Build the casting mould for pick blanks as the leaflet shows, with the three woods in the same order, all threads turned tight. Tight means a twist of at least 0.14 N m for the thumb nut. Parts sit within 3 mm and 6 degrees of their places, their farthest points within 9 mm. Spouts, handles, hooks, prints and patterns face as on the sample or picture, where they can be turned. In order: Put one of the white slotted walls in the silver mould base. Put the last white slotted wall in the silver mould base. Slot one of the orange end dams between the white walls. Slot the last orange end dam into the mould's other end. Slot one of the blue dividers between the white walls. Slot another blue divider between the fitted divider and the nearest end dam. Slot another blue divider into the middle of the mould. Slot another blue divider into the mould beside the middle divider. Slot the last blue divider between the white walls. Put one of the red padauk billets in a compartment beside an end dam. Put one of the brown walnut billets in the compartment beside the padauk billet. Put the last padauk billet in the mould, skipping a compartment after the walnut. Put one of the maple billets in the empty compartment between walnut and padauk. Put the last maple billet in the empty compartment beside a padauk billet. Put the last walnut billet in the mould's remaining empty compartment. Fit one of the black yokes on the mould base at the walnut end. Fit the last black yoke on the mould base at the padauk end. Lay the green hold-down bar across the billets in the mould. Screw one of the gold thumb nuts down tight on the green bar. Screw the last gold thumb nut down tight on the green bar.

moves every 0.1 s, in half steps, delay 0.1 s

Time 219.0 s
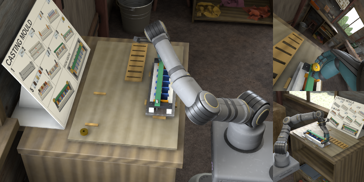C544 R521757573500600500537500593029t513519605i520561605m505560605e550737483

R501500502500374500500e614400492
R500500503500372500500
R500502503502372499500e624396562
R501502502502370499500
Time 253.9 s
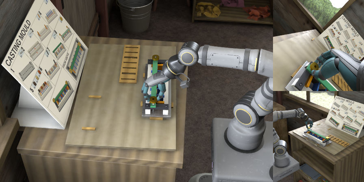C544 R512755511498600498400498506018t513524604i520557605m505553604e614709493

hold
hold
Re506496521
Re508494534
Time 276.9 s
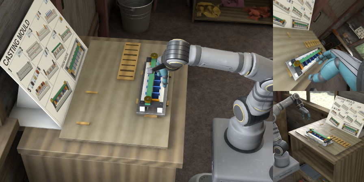C544 R518731510500600500480500598043t513512605i520568606m505567605e601708489

R492510506500454500500t500497500i500500499m500502500
R491512504500454500500i500502500
R491512504500454500500
R492512503500454500500
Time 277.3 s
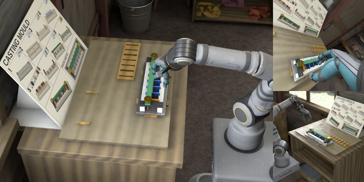C544 R517733510500600500453500588040t513514604i520566605m506566605e607709491

R492510503500452500500
R492510503500452500500
R492510503500454500500
R492512503500454500500
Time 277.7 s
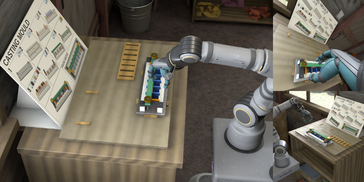C544 R516735511500600500429500570042t513512604i520567605m506567605e612709493

R491512504500454500500
R491512504500454500500
R491512504500454500500
R492512503500454500500
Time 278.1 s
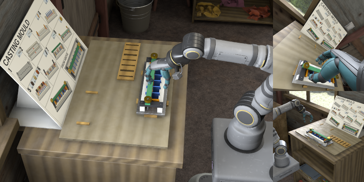C544 R515737511500600500412500547042t513512604i520567605m506567605e615708497

R492510503500452500500
R492512503500452500500
R492512506500454500500
R491512504500454500500
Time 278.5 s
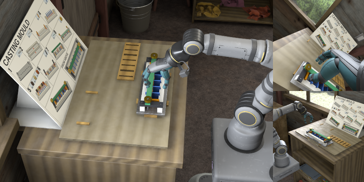C544 R513739511500600500402500520042t513512604i520567605m506567605e616707502

R492512503500454500500
R492512503499454498500
R492512503499454498500
R491512504500452500500
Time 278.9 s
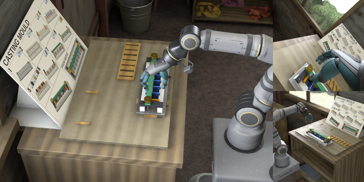C544 R512742512500600500400500491042t513512604i520567605m506567605e615706507

R492512503500452500500
R492512503500452500500
R492510503500454500500
R492512503500454500500
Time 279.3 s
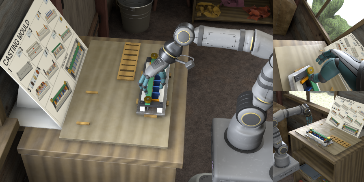C544 R511744512500600500407500463042t513512604i520567605m506567605e610705511

R492512503500454500500
R491512504500454500500
R491512504500454500500
R492510503500452500500
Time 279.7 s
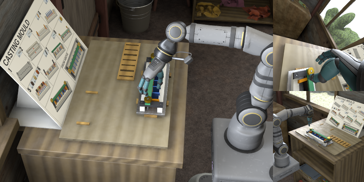C544 R510746512500600500422500438042t513512604i520567605m506567605e604704513

R492510503500452500500
R492512503499454498500
R492512503499454498500
R492512503499454498500
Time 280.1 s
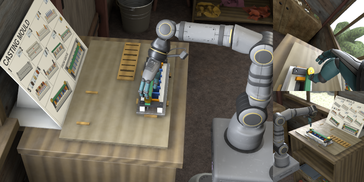C544 R509748513500600500443500418042t513512604i520567605m506567605e596704515

R492512503500454500500
R492514503500456500500
R494522502500466500500
R497532502500476500500
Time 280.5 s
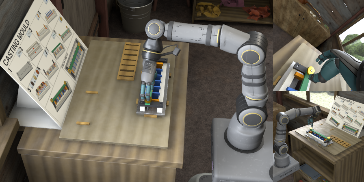C544 R507750513500600500469500405042t513512604i520567605m506567605e587705516

R498538501
R498538501
R498526501
hold
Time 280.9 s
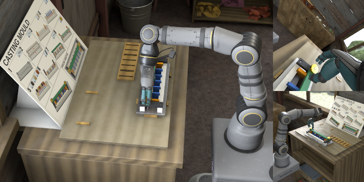C544 R507756513500600500479500402042t513512604i520567605m506567605e584706517

hold
hold
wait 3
R498500501500494500500t500506500i500494500m500495500
R497500502500488500500t500512500i500489500m500489500
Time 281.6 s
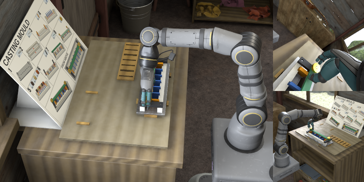C544 R507758514500600500479500402042t513512604i520567605m506567605e584706517

Rt500513500i500488500m500488500
Rt500511500i500489500m500489500
Rt500506498i500497499m500497499
R500502500498504501500t501515495i499493497m499495497
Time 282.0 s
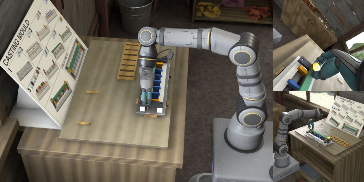C544 R507757514500600501484501401022t513521605i520556606m506556606e582706517

R500502500500534500500t502525490i498489496m499491495
R500500500500566500500t502525490i498488496m499490495
R499500498500590500500t503525490i498487496m500488495
R497500500498592501500
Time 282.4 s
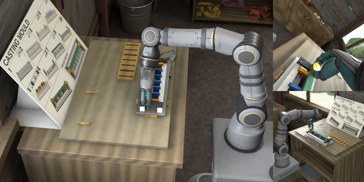C544 R507758514500600501467501406019t511524604i520555605m505556605e587705516

R496498501498566501500t507525491
Rt510524491
hold
R498500501t512525490m499490496
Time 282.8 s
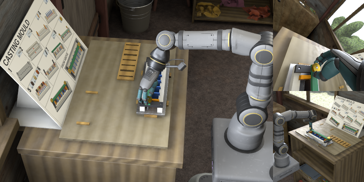C544 R507758514500600500431500427017t507524603i521554605m506554604e597704515

hold
Rt509519493i498491497m499493497
R500500500500496500500t503507499i499497499m500498499
R500500500500490500500t499499500i499500500m501500500
Rt500498500i500501500m501501500
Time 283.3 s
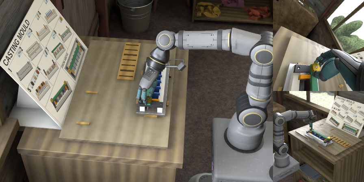C544 R506758514500600500431500427018t508524604i521555605m505554604e597704515

Rt500498500i500501500m500502500
Rt500498500i500502500m500503500
Rt501494500i500506500m500506500
Rt504492500i500507500m500507500
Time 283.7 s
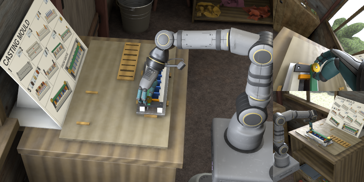C544 R507758514500600500434500425022t507521604i521557605m506556604e596704515

Rt505493501m500505501
Rt504498501i499502500
hold
hold
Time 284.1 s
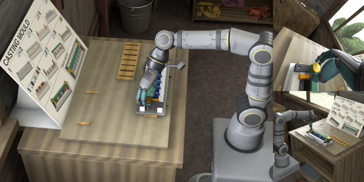C544 R507758514500600500434500425036t512514604i520563605m506563605e596704515

R500478500t500495500i500506500m500506500
R500454500500502500500t500493500i500507500m500508500
R507428500500512500500i500506500
R513414500500524500500i500503500
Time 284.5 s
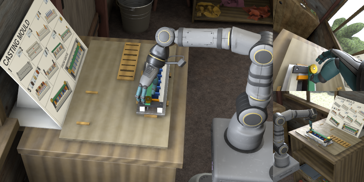C544 R507753514500600500433500425046t512510605i520569605m506569605e597704515

R520416500500534500500
R523426498500540500500
R524438499500542500500
R524442499500542500500
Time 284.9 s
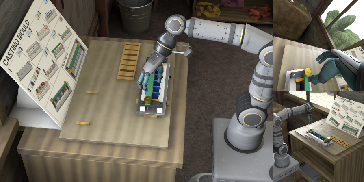C544 R510739513500600500419500441050t512508605i520570605m506571605e604704514

R519452498500534500500
R513464498500526500500
R506480501
hold
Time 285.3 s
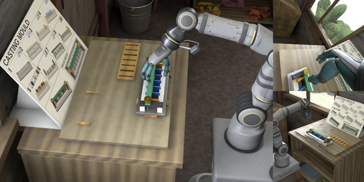C544 R514731513500600500409500458050t512508605i520570605m506571605e610705512

hold
hold
hold
hold
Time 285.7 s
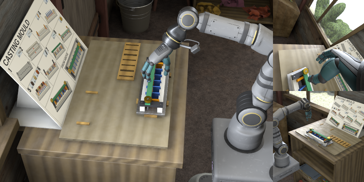C544 R514730513500600500409500459050t512508605i520570605m506571605e610705512

hold
hold
hold
hold
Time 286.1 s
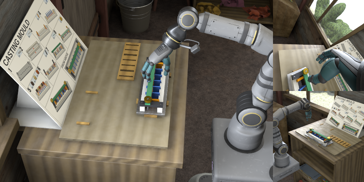C544 R514730513500600500409500459050t512508605i520570605m506571605e610705512

done
